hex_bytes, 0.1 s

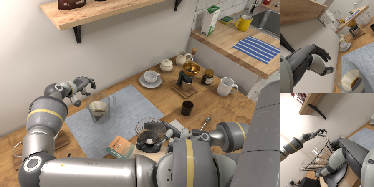R 59 653 402, -92 4 -39, -39 0 92, 81, tips 13 -8 103, 18 89 104, 3 90 105, -10 90 102, -24 88 86. L -214 638 624, 20 91 37, -43 42 -80, 23, tips 12 -21 104, 20 -56 105, 6 -57 105, -8 -33 56, -18 -32 50. Camera 894, 2 72 69, 100 -2 0

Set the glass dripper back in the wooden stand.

80F809763800800800000800800800800800800800800800800800800800800800800801800800800800B7A800800800800800800800800800800800800800800800
